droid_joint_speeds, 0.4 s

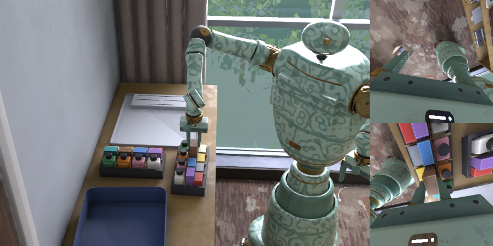R joints -53 140 38 105 125 -65 23, 476 -268 142, 0 0 -100, 68 -73 0, 30. L joints 37 99 -28 143 128 -102 80, 284 357 217, 0 0 -100, 0 -100 0, 110. Torso joints 326. Base. Camera 1547 914 1352, -54 -62 -57, -76 65 0

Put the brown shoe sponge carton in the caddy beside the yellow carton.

[-0.19, 0.04, -0.03, -0.07, -0.17, 0.17, -0.01, 0.75, 0.00, 0.00, 0.00, 0.00, 0.00, 0.00, 0.00, 0.00, 0.000, 0.000, 0.000, 0.000]
